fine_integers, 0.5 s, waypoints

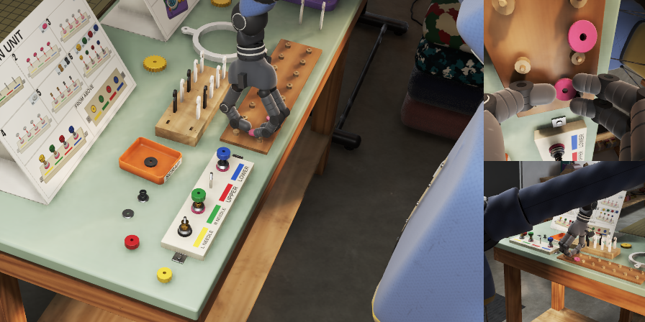R 591 -89 879, -25 18 -95, -97 -11 23, 16, tips 0 -21 158, 15 18 160, -15 18 160. Base. Camera -86 1071 2071, 37 -62 -69, -82 -56 6
59119,-8939,87879,22601,-20783,-4805,1595,0,-2075,15809,1517,1787,16024,-1517,1753,16007,0,0,0

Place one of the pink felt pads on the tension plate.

58687,-5738,94958,22065,-21557,-3592,95,0,-1722,15588,1517,1558,15914,-1517,1524,15909,1,3,-2
